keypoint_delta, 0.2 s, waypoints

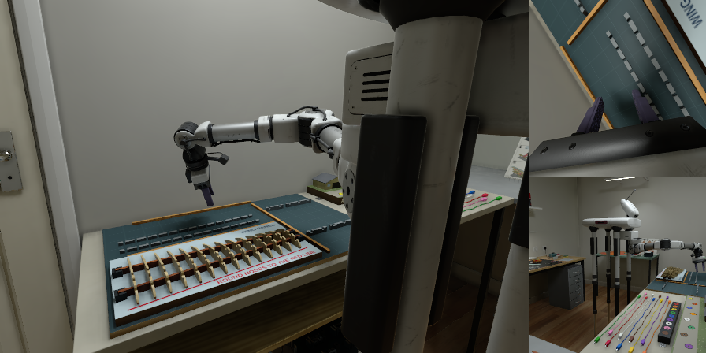R -181 285 892, 17 93 33, 17 30 -94, 51. Base. Camera 388, 0 24 97, 100 0 0

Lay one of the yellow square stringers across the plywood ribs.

R465504517472489518500497529
